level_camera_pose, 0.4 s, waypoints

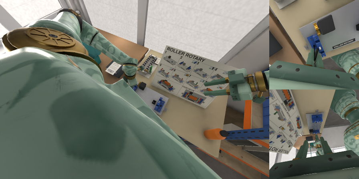R 326 375 204, -62 75 23, -35 0 -94, 41. L -27 582 339, -1 100 0, 36 0 -93, 4. Base. Head 50 62. Camera 663, 0 88 47, 100 0 0
R581594301438575523465500406041 L493645335499600500536500407004 B500500500 E500500

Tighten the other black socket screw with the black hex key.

L494646335499600500476500403000
